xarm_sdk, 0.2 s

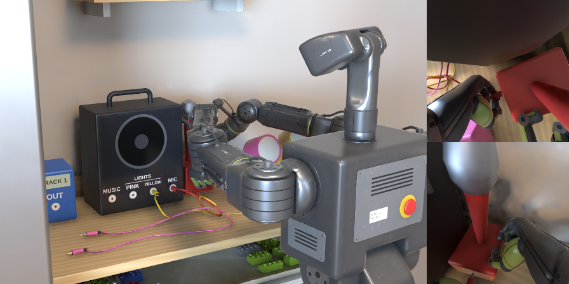R 730 -79 80, 6 50 -86, 100 -9 2, 10, tips 19 28 105, 18 62 107, 7 44 74, -10 40 66, -22 39 59. L 644 -63 39, 23 -66 -71, 13 -70 70, 0, tips 17 -46 100, 18 -55 111, 6 -47 62, -10 -43 55, -22 -42 51. Base. Camera -851 957 627, 80 -55 -25, -57 -82 0
right.set_servo_cartesian([729.5, -79.2, 80.3, 178.9, -30.3, 85.4])
right.set_gripper_position(84)
right.move_thumb(19.4, 28.5, 105.4)
right.move_index(17.9, 62.2, 106.7)
right.move_middle(6.6, 43.7, 73.8)
right.move_ring(-9.8, 40.0, 66.0)
right.move_little(-21.5, 39.3, 59.2)
left.set_servo_cartesian([644.5, -62.9, 38.6, 135.7, -4.3, 15.1])
left.set_gripper_position(0)
left.move_thumb(16.8, -45.8, 99.8)
left.move_index(18.3, -55.1, 111.0)
left.move_middle(6.5, -46.9, 61.7)
left.move_ring(-9.9, -43.3, 55.4)
left.move_little(-22.5, -42.3, 50.7)
base.move(0.0, 0.0, 0.0)

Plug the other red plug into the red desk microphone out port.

right.set_servo_cartesian([725.0, -85.9, 56.3, 180.4, -29.3, 84.4])
right.set_gripper_position(190)
right.move_thumb(10.4, 22.5, 105.4)
right.move_index(13.9, 72.4, 111.7)
right.move_middle(6.6, 43.7, 73.9)
right.move_ring(-9.8, 40.0, 66.2)
right.move_little(-21.3, 39.4, 59.3)
left.set_servo_cartesian([648.6, -62.7, 42.6, 136.2, -3.3, 17.0])
left.move_thumb(21.5, -64.0, 88.5)
left.move_index(25.9, -27.7, 82.4)
left.move_middle(6.7, -45.7, 62.6)
left.move_ring(-9.9, -43.3, 55.3)
left.move_little(-22.2, -42.2, 50.9)
base.move(-0.3, 0.0, 0.0)
